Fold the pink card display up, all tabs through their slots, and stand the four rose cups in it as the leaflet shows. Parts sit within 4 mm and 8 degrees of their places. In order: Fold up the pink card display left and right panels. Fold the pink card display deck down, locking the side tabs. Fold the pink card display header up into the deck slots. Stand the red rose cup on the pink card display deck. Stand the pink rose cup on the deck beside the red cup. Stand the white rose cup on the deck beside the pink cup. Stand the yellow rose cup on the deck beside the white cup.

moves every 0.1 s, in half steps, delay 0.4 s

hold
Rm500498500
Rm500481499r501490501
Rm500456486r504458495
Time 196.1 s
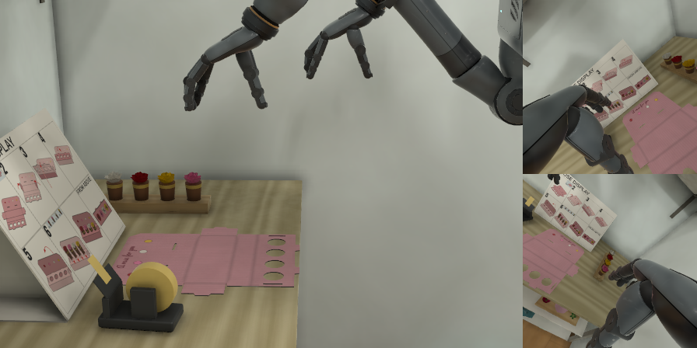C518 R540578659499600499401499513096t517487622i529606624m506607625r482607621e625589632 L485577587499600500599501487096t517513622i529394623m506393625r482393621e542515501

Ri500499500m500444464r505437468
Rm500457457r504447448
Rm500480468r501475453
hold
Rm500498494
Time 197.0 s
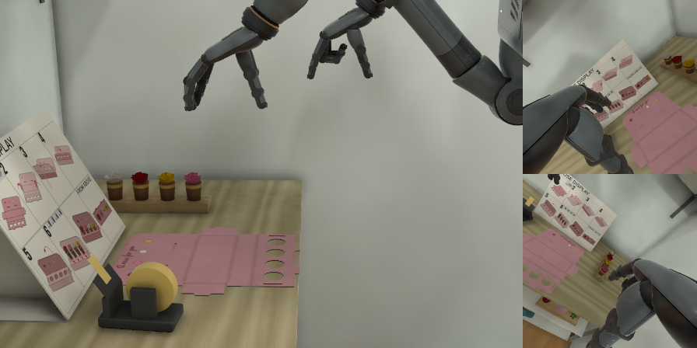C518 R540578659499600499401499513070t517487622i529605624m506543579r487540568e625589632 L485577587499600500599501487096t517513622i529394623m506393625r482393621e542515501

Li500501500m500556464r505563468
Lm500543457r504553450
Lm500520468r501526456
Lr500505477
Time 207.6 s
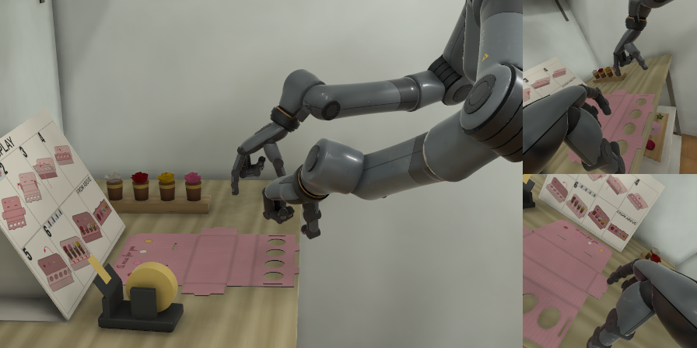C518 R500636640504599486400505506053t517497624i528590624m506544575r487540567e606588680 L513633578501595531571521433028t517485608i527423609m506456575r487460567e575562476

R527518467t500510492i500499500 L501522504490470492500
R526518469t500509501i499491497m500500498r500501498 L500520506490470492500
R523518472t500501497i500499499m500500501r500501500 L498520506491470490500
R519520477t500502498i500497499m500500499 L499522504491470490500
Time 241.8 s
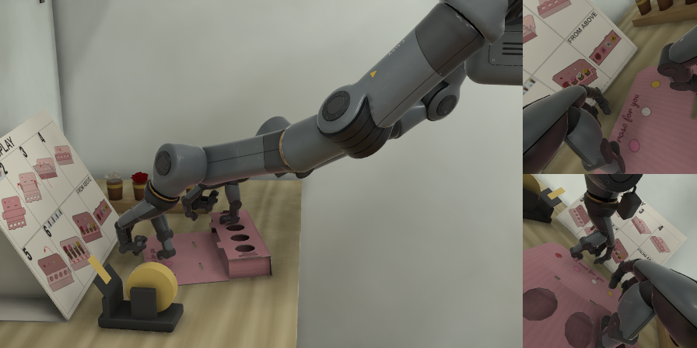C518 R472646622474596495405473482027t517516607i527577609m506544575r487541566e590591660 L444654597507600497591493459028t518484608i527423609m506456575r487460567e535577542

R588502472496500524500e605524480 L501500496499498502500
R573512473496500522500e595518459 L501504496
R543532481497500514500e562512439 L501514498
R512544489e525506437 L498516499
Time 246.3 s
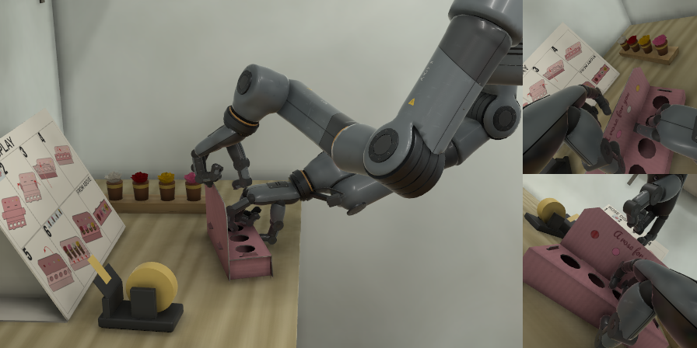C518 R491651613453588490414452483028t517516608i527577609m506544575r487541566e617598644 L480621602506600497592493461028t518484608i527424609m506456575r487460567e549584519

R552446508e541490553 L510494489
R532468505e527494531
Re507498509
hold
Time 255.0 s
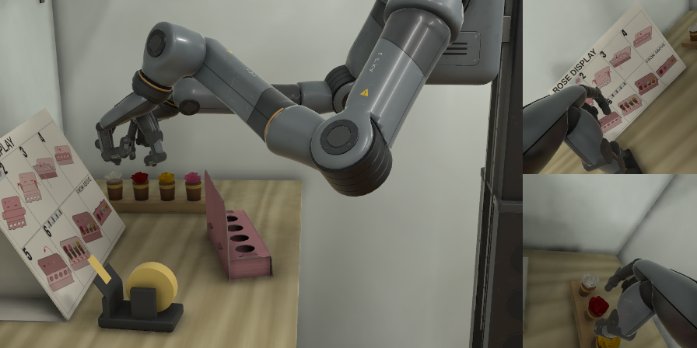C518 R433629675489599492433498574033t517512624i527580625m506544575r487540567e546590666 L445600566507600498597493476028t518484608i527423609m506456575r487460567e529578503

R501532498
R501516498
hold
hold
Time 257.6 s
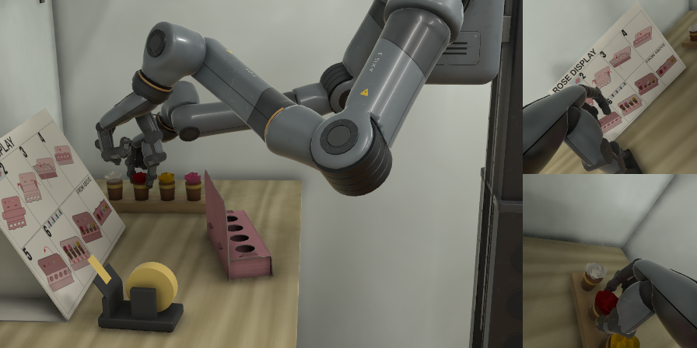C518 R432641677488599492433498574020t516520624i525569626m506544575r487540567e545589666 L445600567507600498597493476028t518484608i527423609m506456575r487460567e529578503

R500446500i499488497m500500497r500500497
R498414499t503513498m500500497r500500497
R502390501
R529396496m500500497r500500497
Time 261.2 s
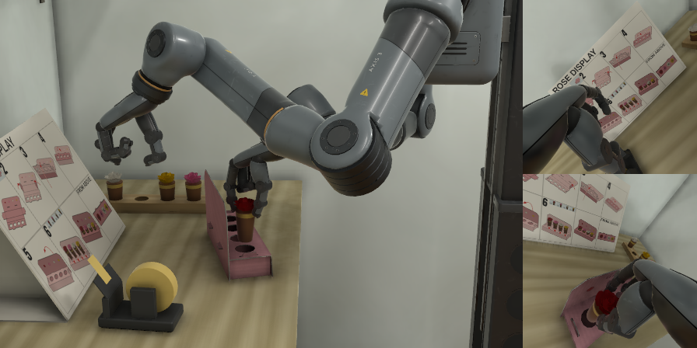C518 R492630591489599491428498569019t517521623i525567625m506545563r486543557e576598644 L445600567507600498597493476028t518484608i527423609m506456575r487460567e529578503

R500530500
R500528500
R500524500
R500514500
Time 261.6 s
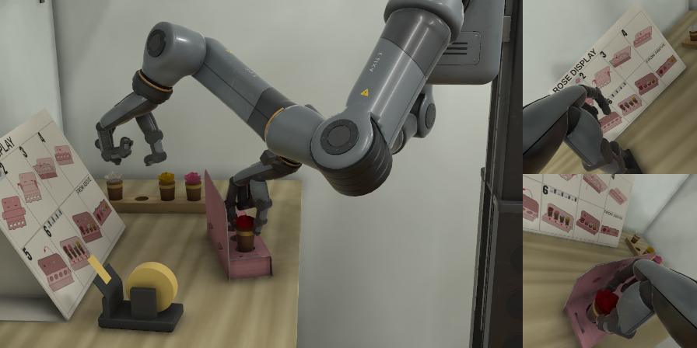C518 R492638591489599491428498569019t517521623i525567625m506545563r486543557e576598646 L445600567507600498597493476028t518484608i527423609m506456575r487460567e529578503

R502506501
hold
Rt501513498i499488497
R500500500500500500500
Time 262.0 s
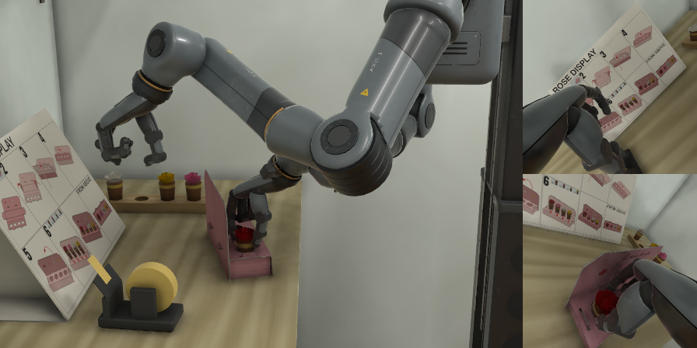C518 R492642591489599491428498569018t517521623i525568625m506545563r486543557e576598646 L445600566507600498597493476028t518484608i527423609m506456575r487460567e529578503

hold
hold
hold
R500500500
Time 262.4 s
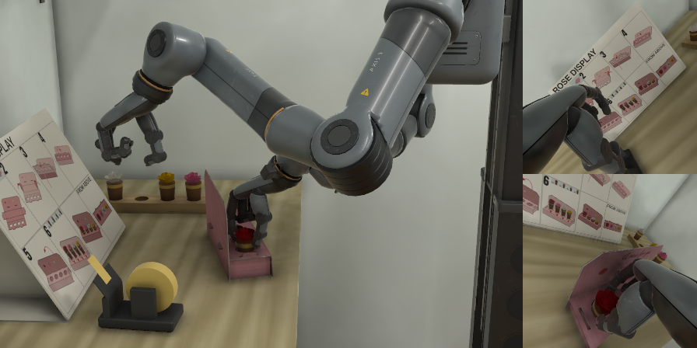C518 R492642591489599491428498569018t516521623i525567625m506545563r486543557e576598646 L445600566507600498597493476028t518484608i527423609m506456575r487460567e529578503

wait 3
Rt503512498
Rt502506499i500494499
Rt499500500i500501500
Rt499499500
Rt500498500i500501500
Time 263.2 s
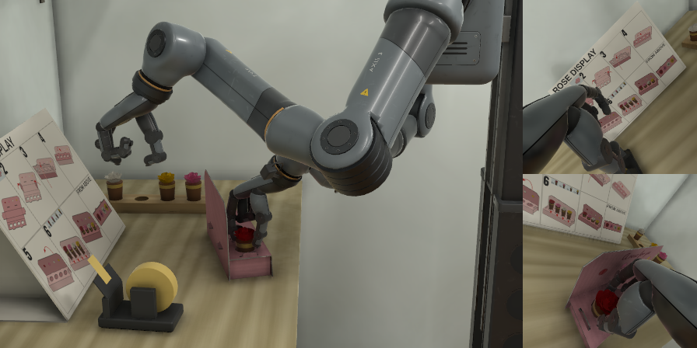C518 R492642591489599491428498569018t516521623i525568625m506545563r486543557e576598646 L445600566507600498597493476028t518484608i527423609m506456575r487460567e529578503

Rt500498500i500502500
Rt500497500i500503500
Rt501494500i501509500m500499505r500499504
Rt501496500i501507500m500500506r500499505
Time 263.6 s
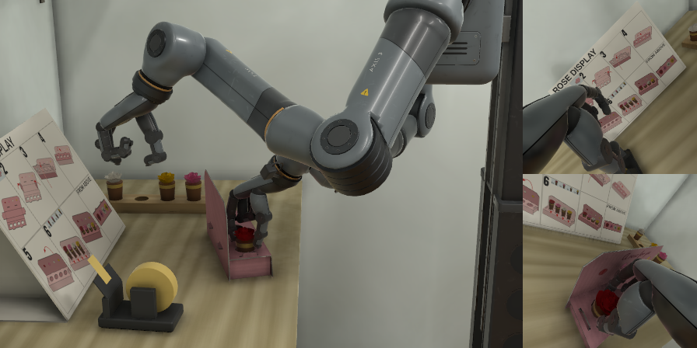C518 R492642591489599491428498569022t516519624i526569625m506545563r486543557e576598646 L445600566507600498597493476028t518484608i527423609m506456575r487460567e529578503

Rt501498500m500500506r500499505
Rm500500506r500499505
Rm500500505r500499505
Rm500499505r500499504
R500480500
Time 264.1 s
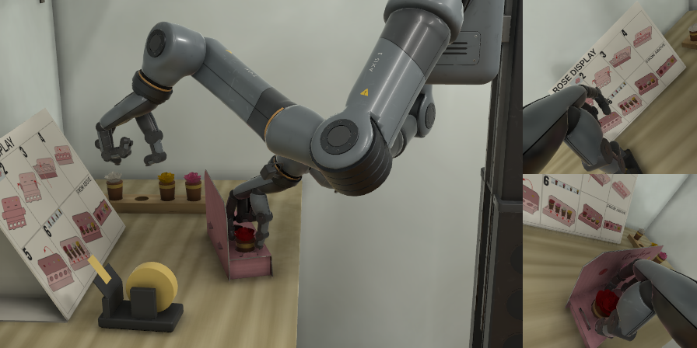C518 R492642591489599491428498569030t516514624i526577625m506544568r487542561e576598646 L445600566507600498597493476028t518484608i527423609m506456575r487460567e529578503

R500450500
R500428513
R502420530
R499418557501502498500e502502524
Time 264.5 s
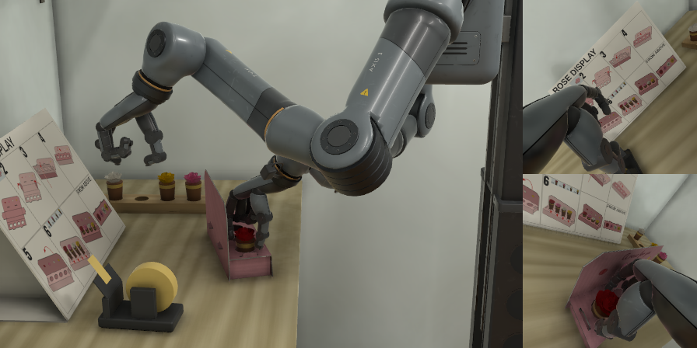C518 R492642591489599491428498569030t516514624i526578625m506544574r487540566e576598646 L445600566507600498597493476028t518484608i527423609m506456575r487460567e529578503

R493424585
R482440604502502501500
R470460615502504501500
R463474621e500496553
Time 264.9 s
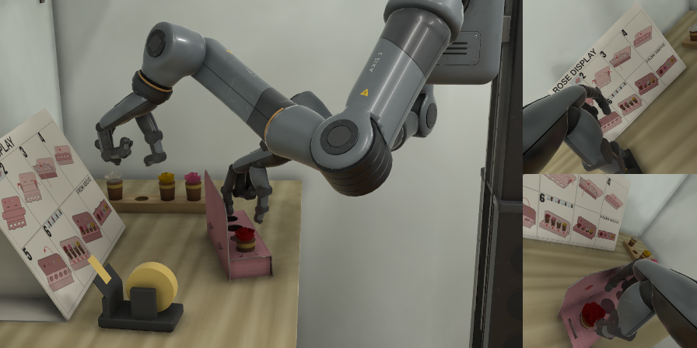C518 R492626596489599491428498569030t517514624i526578625m506543575r487540566e577598648 L445600566507600498597493476028t518484608i527423609m506456575r487460567e529578503

R462482620500502500500e500494555
R459482621500504500500e496492552
R459482621502504501500e494490547
R458482619502504501500e491488543
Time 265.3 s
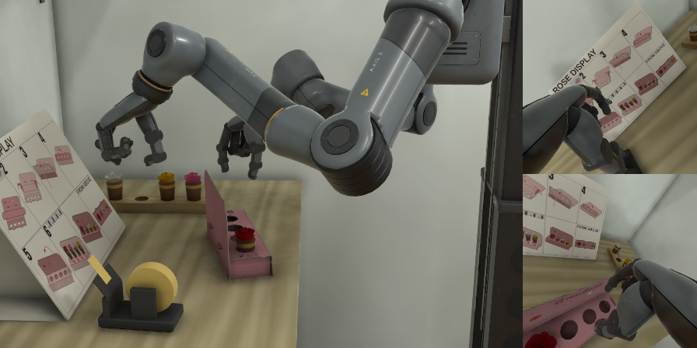C518 R487614619489599491429498571030t517514624i526578625m506543575r487540566e579598659 L445600567507600498597493476028t518484608i527423609m506456575r487460567e529578503

R460482619e489488543
R455494614502504501500e485488537
R447514607e480490533
R450550574501504503500e486492521
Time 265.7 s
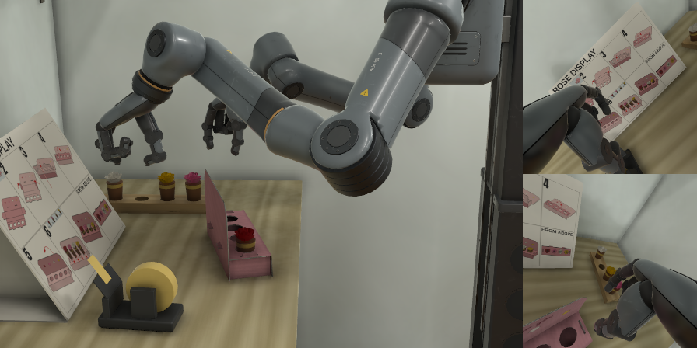C518 R478611646489599491431499572030t517514624i526578625m506543575r487540566e577596669 L445600567507600498597493476028t518484608i527423609m506456575r487460567e529578503

R464590530
R482586504502502501500
R496542494
hold
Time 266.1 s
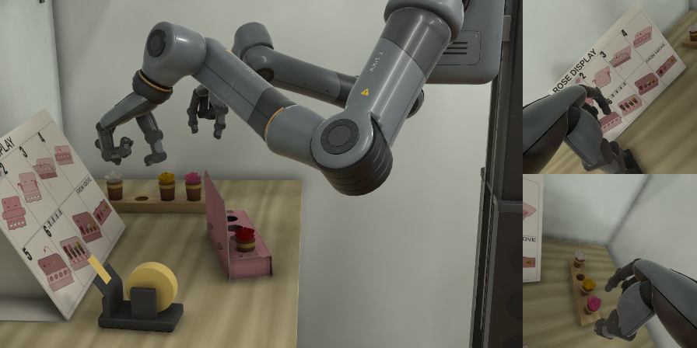C518 R468612670489599492432499574029t517514624i526578625m506543575r487540566e574594676 L445600567507600498597493476028t518484608i527423609m506456575r487460567e530578503

hold
hold
hold
R492522512t500497500i500503500
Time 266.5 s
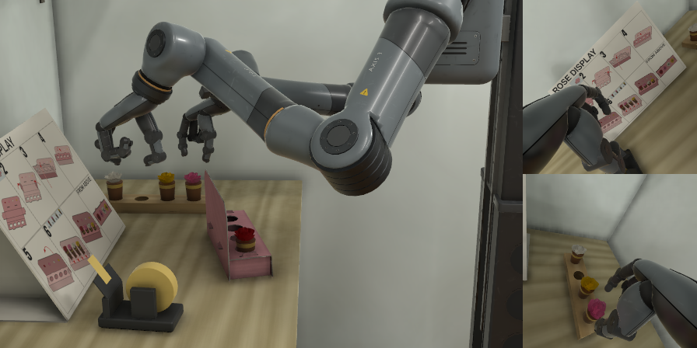C518 R464625672489599492433498575029t517514624i526578625m506543575r487540566e574594675 L445600566507600498597493476028t518484608i527423609m506456575r487460567e530578503

R486544522i500504500
R490550518
R495548507
R499544502
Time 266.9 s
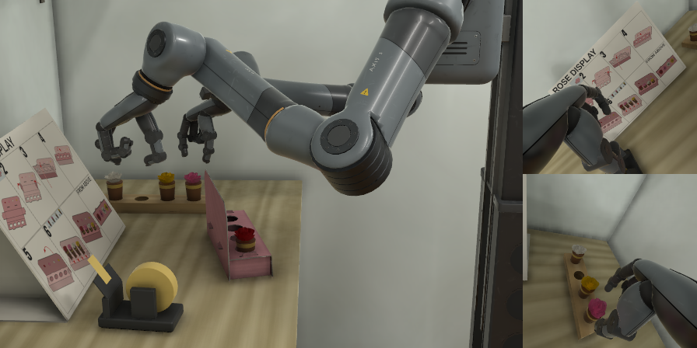C518 R464625672488599492433498575030t517514624i526578625m506543575r487540566e574594675 L445600567507600498597493476028t518484608i527423609m506456575r487460567e529578503

R502540501
R503524499
hold
R500500500
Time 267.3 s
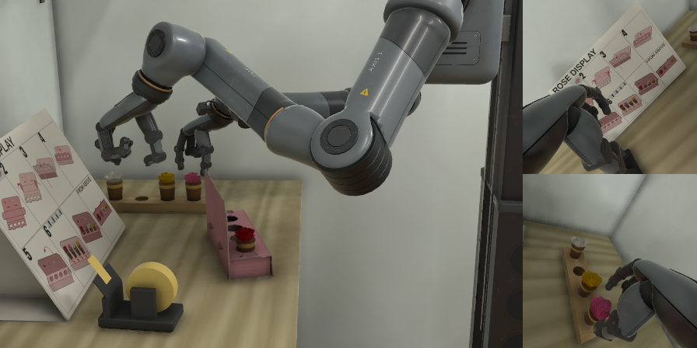C518 R462636675489599492433498575034t516512624i527582625m506543575r487540566e574594675 L445600567507600498597493476028t518484608i527423609m506456575r487460567e529578503

hold
R500500500t501504500i500497500
Rt500506500i499495500
hold
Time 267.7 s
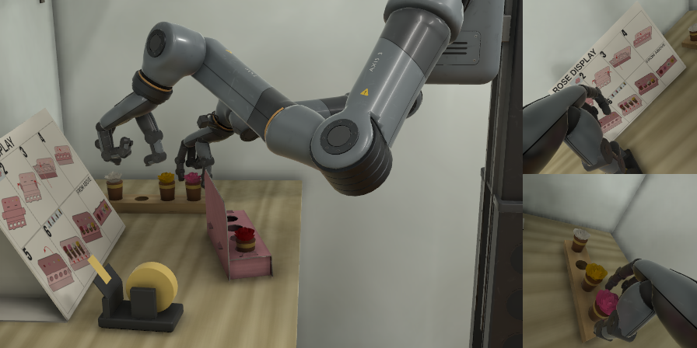C518 R462641675489599492433498575034t516512624i527582625m506543575r487540566e574594674 L445600567507600498597493476028t518484608i527423609m506456575r487460567e529578503

Rt500504500i500495500
Rt500503500i499495500
Rt500503500i499494500
Rt500503500i499494500
Rt500504500i499494500
Rt500504500i499494500
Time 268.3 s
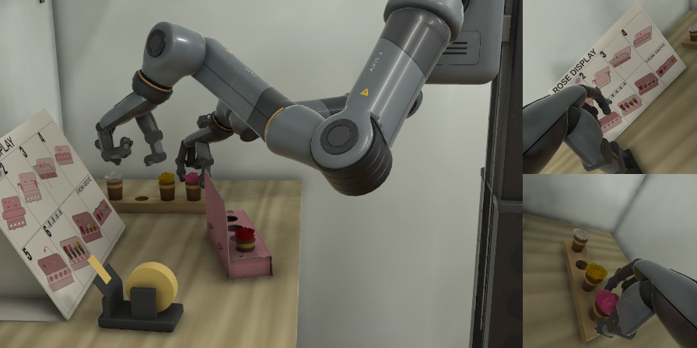C518 R462641675488599492433498575025t517518624i526576625m506543575r487540566e574594674 L445600567507600498597493476028t518484608i527423609m506456575r487460567e529578503

Rt500502500i500497499
Rt501506499i500493498m500500498r500500499
Rt501511498i499489497m500500497r500500497
R500496500t501512498i499489497
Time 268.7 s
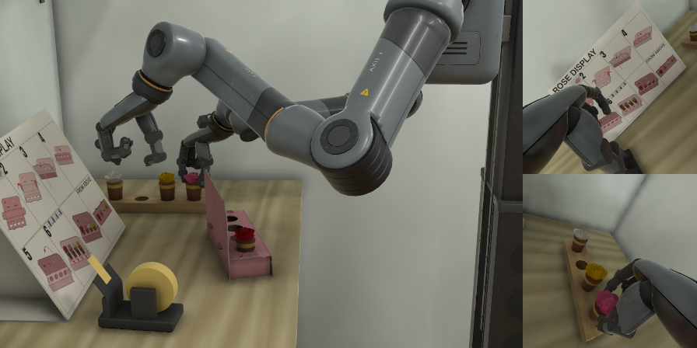C518 R462641675488599492433498575020t517520624i526570625m506543575r487540566e574594674 L445600567507600498597493476028t518484608i527423609m506456575r487460567e529578503

R500474500t502513498i499487497m500500497r500500497e499498510
R500446500m500500497r500500497e495496513
R500412500m500500497e490496511
R501386498m500500497r500500497e484494509
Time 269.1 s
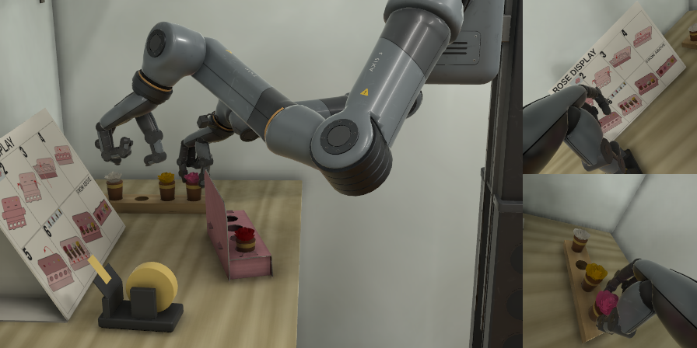C518 R462641675489599492433498575018t516521624i525568625m506543573r487540565e574594674 L445600567507600498597493476028t518484608i527423609m506456575r487460567e529578503

R521386488e494496506
R542398470500498500500m500500497r500500497e508500501
R555440435e520508486
R556480401499496497500m500500497r500501498
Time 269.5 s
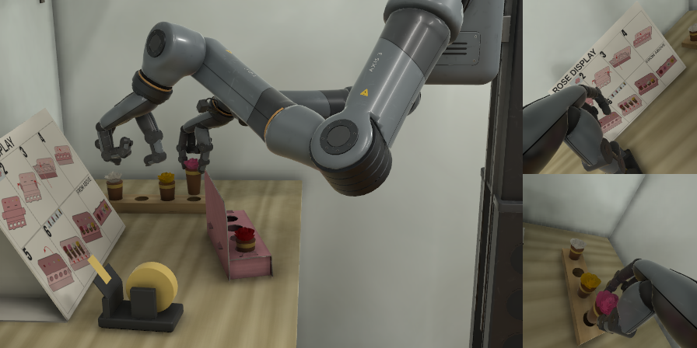C518 R462626675488599492433498575017t516522624i525568625m506543569r487540561e572593677 L445600567507600498597493476028t518484608i527423609m506456575r487460567e529578503

R552506385499496497500
R544514376500496500500
R542518375m500501499r500501499e508510458
R542518377499496497500
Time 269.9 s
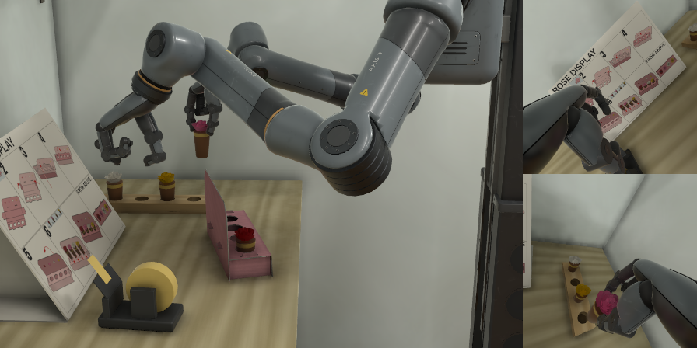C518 R471609665488599492432498574017t516522624i525568625m506544566r487540558e576594674 L445600567507600498597493476028t518484608i527423609m506456575r487460567e529578503

R541518379
R541518379498496499500
R542518377e495506447
R538516388500498500500e492502451
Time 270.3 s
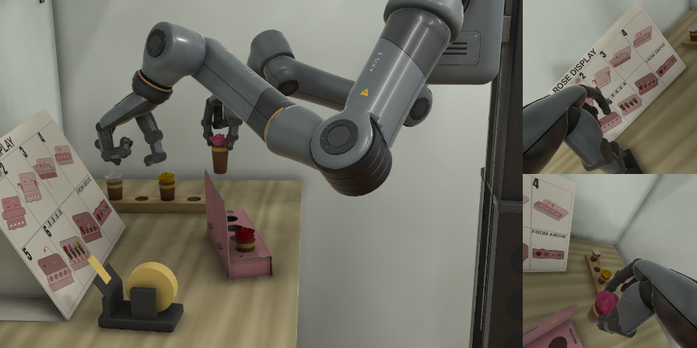C518 R481611638488599492431497572018t516522624i525568625m506544564r487542557e578597664 L445600566507600498597493476028t518484608i527423609m506456575r487460567e529578503

R522508431500498500500
hold
R500502500
hold
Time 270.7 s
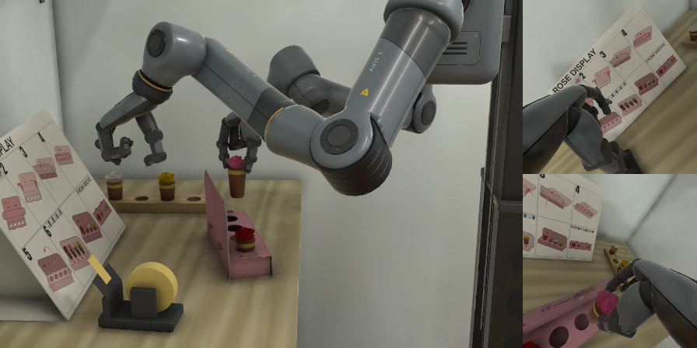C518 R490615611489599492429498570018t516522624i525568625m506544564r487542557e578598653 L445600566507600498597493476028t518484608i527423609m506456575r487460567e529578503

R499504502
R492524497
R485548495
R484556497
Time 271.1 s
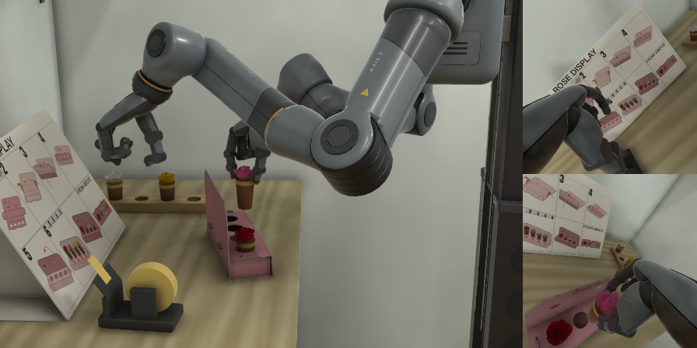C518 R492616605489599492429498570018t516522624i525568625m506544564r487542557e577598651 L445600567507600498597493476028t518484608i527423609m506456575r487460567e530578503

R490552499
R496544501
R500540500
R500538500
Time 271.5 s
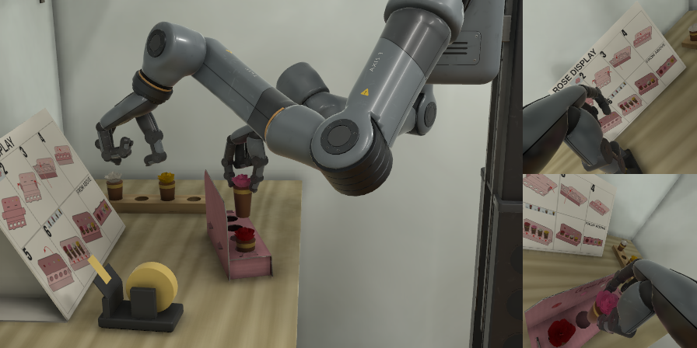C518 R490623605489599492428498570018t516522624i525568625m506544564r487542557e577598652 L445600566507600498597493476028t518484608i527423609m506456575r487460567e530578503

R500536500e499500510
R499532502t504512498m500501499r500501500
R499528502
R500526500
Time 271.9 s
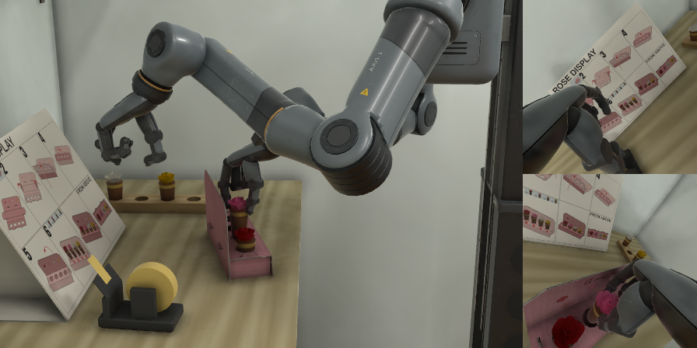C518 R489633604489599491429498570018t516522624i525568625m506544564r487542557e578598652 L445600567507600498597493476028t518484608i527423609m506456575r487460567e530578503

R503524499
R503514499
R502510501
hold
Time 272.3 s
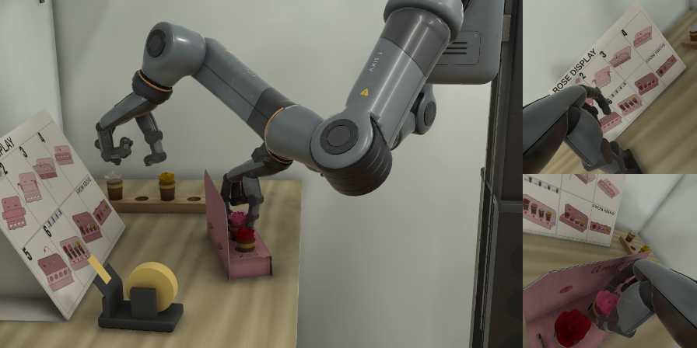C518 R489640605489599491429498570018t517521624i525568625m506545563r486543557e578598653 L445600567507600498597493476028t518484608i527423609m506456575r487460567e530578503

hold
R498500499500500500500
hold
Rt501512498
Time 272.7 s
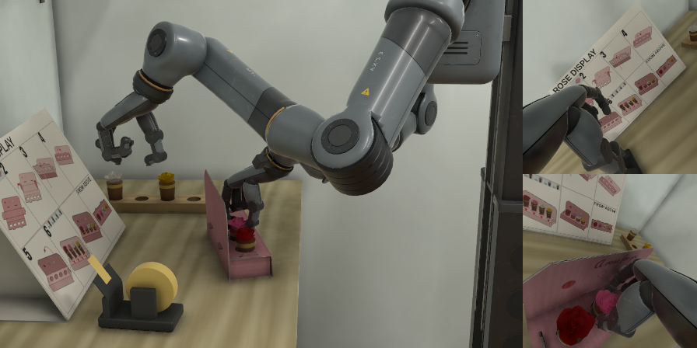C518 R489642605488599491429498570018t518522624i525568625m506545563r486543557e578598653 L445599567507600498597493476028t518484608i527423609m506456575r487460567e530578503

hold
hold
R500500500
hold
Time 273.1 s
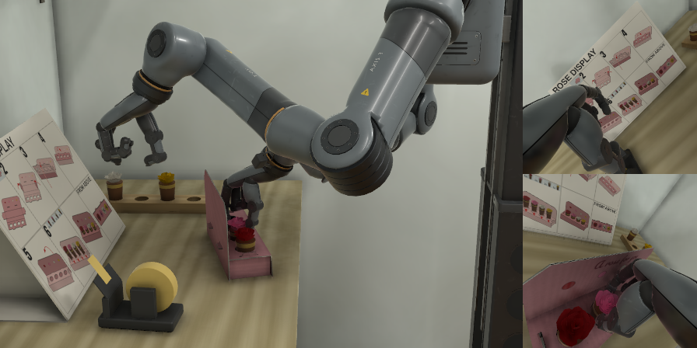C518 R489642604488599491429498570018t518522624i525568625m506545563r486543557e578598653 L445600566507600498597493476028t518484608i527423609m506456575r487460567e530578503

hold
hold
Rt501509498i499491497
Rt501503499i500497499
Rt500499500i500501500
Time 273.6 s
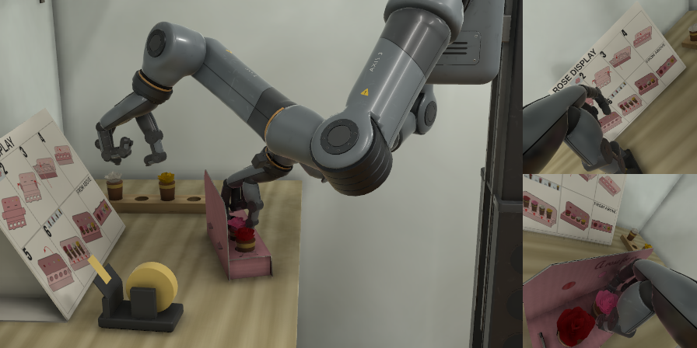C518 R489641604488599491429498570018t517522624i525568625m506545563r486543557e578598653 L445600566507600498597493476028t518484608i527423609m506456575r487460567e530578503

Rt500499500i500501500
Rt500498500i500502500
Rt500498500i500502500
Rt501495500i501507500m500499502r500499501
Rt501494500i501508500m500499506r500499505
Rt500496500m500498507r500497507
Rm500499507r500498507
R500496500m500500506r500499505
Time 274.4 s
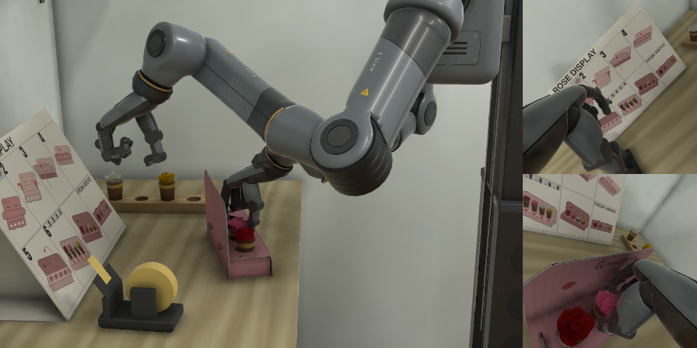C518 R489642604488599491429498570023t516519624i526571625m506545563r486543557e578598653 L445600566507600498597493476028t518484608i527423609m506456575r487460567e529578503

R502472501501500498500r500500503
R503446503t500501500m500500503
R502430518r500500501
R502422537m500500501
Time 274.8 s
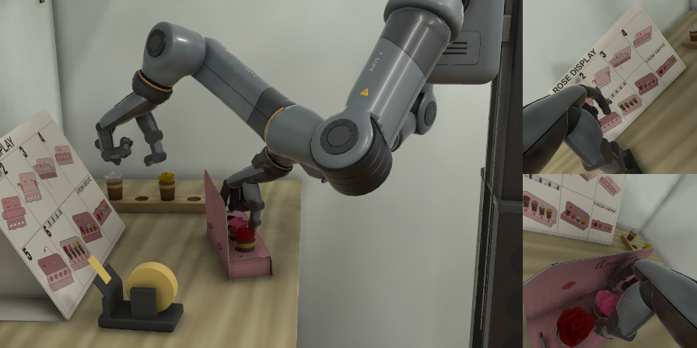C518 R489641604488599491429498570030t517514624i526578625m506543571r487540564e578598653 L445600566507600498597493476028t518484608i527423609m506456575r487460567e529578503

R498420565e504498531
R493428591e504496544
R479446607500502500500e503496546
R468462614e498494546
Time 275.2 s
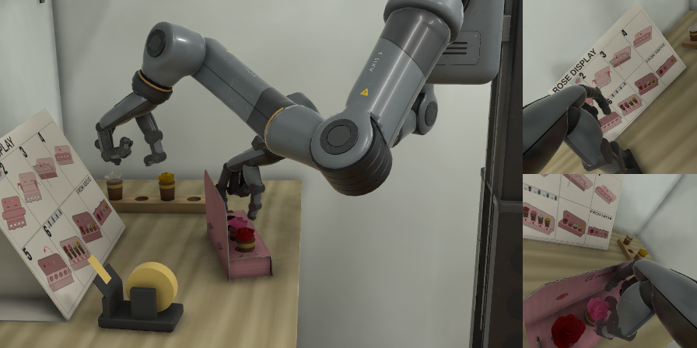C518 R489629607489599491429498570030t517514624i526578625m506543575r487540566e579598654 L445600566507600498597493476028t518484608i527423609m506456575r487460567e530578503

R461472616500502500500e495492545
R458478617502504501500e493490544
R458480617e489488543
R455480614e483486541
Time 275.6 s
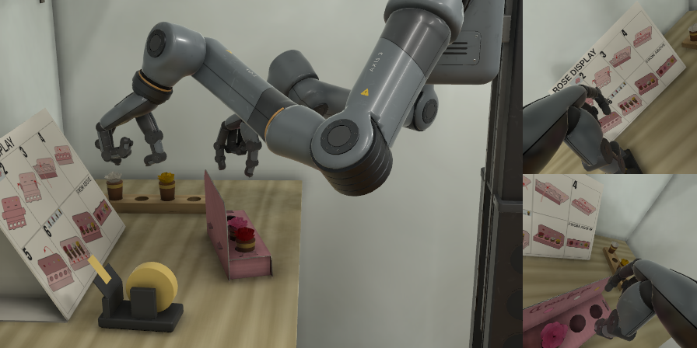C518 R486615628489599491429499570030t517514624i526579625m506544575r487540567e580597664 L445600567507600498597493476028t518484608i527423609m506456575r487460567e529578503

R445484608500502500500e468486535
R430490596500504500500
R408500569502504501500
R389510543502504501500
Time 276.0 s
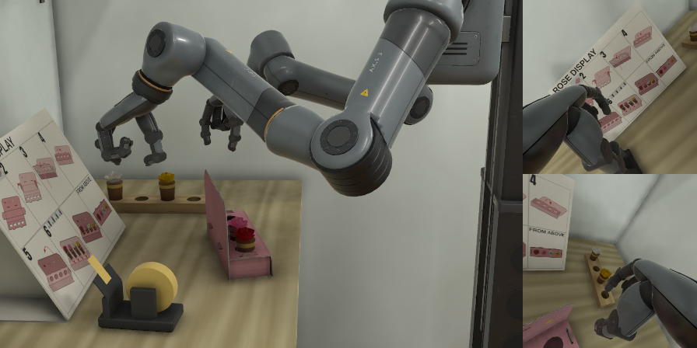C518 R477610653489599491430498572030t517515624i526579625m506544575r487540567e578595673 L445600566507600498597493476028t518484608i527423609m506456575r487460567e529578503

R377518522
R376520509501502503500e399470492
R375522505501504503500e397462487
R382528505
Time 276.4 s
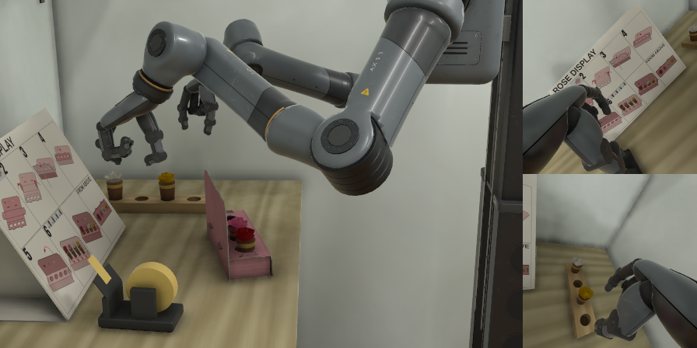C518 R459609672489599491432499573030t517515624i526579625m506544575r487540567e562592677 L445599567507600498597493476028t518484608i527423609m506456575r487460567e530578503

R404552502
R432572499501502503500
R466552499
R490518499
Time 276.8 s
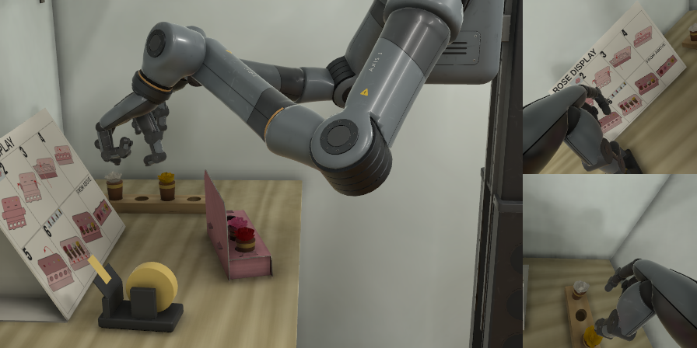C518 R432614675489599492433499575030t517515624i526579625m506544575r487540567e539584674 L445600567507600498597493476028t518484608i527423609m506456575r487460567e530578503

R501502498
hold
hold
hold
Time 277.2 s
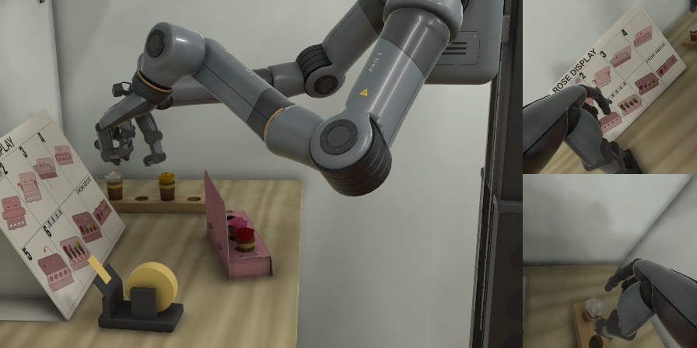C518 R419625675489599492434499575030t517515624i526579625m506544575r487540567e532580670 L445600566507600498597493476028t518484608i527423609m506456575r487460567e530578503

R499502497
R499502497
hold
hold
